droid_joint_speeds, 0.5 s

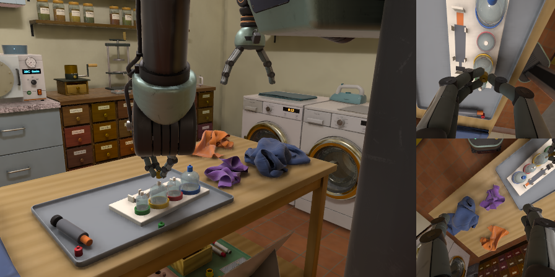R joints 61 -22 47 -11 -110 -74, 643 -28 341, 0 0 -100, 0 100 0, 126, tips 0 -75 146, 12 74 147, -12 74 147. L joints 15 1 87 0 -102 44, 500 242 115, -1 0 -100, -71 -70 0, 6, tips 0 12 144, 12 -10 146, -12 -12 146. Torso joints 886. Base. Camera -309 260 429, 95 -17 -27, -17 -99 2

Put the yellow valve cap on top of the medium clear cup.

[0.00, 0.00, 0.00, 0.00, 0.00, 0.00, 0.00, 0.000, 0.000, 0.000, 0.000, 0.000, 0.000, 0.000, 0.000, 0.000, 0.00, -0.01, -0.03, -0.01, 0.03, 0.00, 1.00, 0.000, 0.000, 0.000, 0.000, 0.000, 0.000, 0.000, 0.000, 0.000, 0.000, 0.000, 0.000, 0.000]
